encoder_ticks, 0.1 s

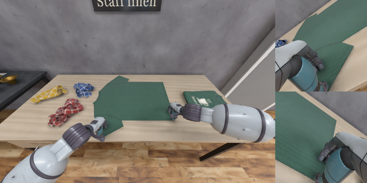R joints 82 68 -91 125 -156 59 -103, 598 -266 822, 3 1 -100, 100 0 3, 36, tips 21 31 153, 30 87 155, 5 88 155. L joints 13 46 -17 139 14 -78 44, 476 238 821, 2 0 -100, -100 0 -2, 36, tips 21 -30 153, 30 -86 154, 5 -87 154. Torso joints 482. Base. Head 0 43. Camera 195 0 1451, 73 0 -68, 0 -100 0
2986,2816,1017,3466,277,2719,882,36,21,31,153,30,87,155,5,88,155,2191,2569,1851,3632,2204,1161,2545,36,21,-30,153,30,-86,154,5,-87,154,482,0,0,2048,2048,2537

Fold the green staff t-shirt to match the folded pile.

2985,2813,1016,3460,277,2718,881,30,21,35,152,30,81,154,6,86,154,2189,2568,1850,3628,2198,1169,2545,31,22,-35,153,30,-83,154,6,-86,154,482,0,0,2048,2048,2536
